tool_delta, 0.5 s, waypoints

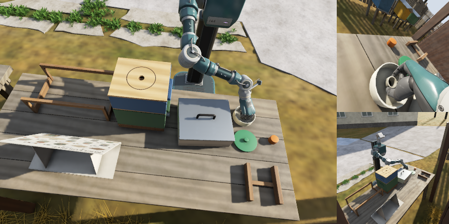R 497 1026 574, 0 100 0, 41 0 -91, 16, tips 15 25 124, 15 68 125, 7 44 66, -9 40 59, -21 40 53. Base. Camera 1052, 4 87 49, 100 -5 0

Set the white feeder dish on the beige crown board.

R499501393500500500485t500513497i502488497m500501496r500501498l500501498 B500500500
